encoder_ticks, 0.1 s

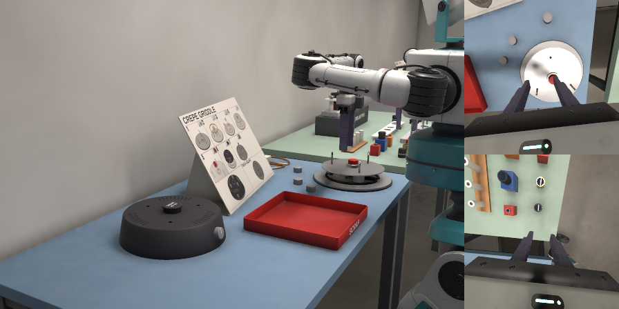R joints 121 89 -114 114 -87 96 -73, 354 -442 138, 0 0 -100, -99 -15 0, 45. L joints 96 2 -90 89 96 -90 101, 396 -64 129, -1 1 -100, 24 -97 -1, 62. Torso joints 332. Base. Camera -369 1374 502, 64 -73 -25, -75 -66 0
3421,3057,756,3343,1063,3144,1213,45,3135,2071,1020,3056,3138,1019,3192,62,332,0,0,2048

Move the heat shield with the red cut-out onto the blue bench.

3421,3056,756,3343,1064,3144,1213,45,3119,1998,1015,2994,3121,1032,3203,62,332,0,0,2048
